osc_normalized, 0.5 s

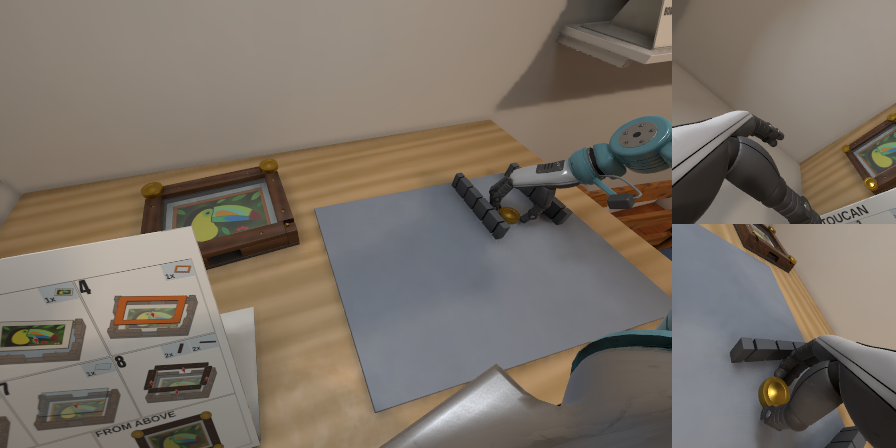R 367 -564 24, 0 0 -100, 88 47 0, 39, tips 15 18 125, 24 72 126, 7 73 126. L 387 190 483, 31 0 -95, -95 0 -31, 96, tips 15 12 123, 21 -106 124, 4 -106 125. Base. Head -28 49. Camera 180 -36 458, 58 -31 -75, -47 -88 0

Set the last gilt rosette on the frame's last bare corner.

[-0.001, 0.000, 0.010, 0.000, 0.000, 0.000, 0.55, 0.010, 0.098, -0.018, -0.006, -0.040, -0.012, -0.003, -0.022, -0.013, 0.000, 0.000, 0.000, 0.000, 0.000, 0.000, -1.00, 0.000, 0.000, 0.000, 0.000, 0.000, 0.000, 0.000, 0.000, 0.000, 0.000, 0.000, 0.000, 0.000, 0.000]
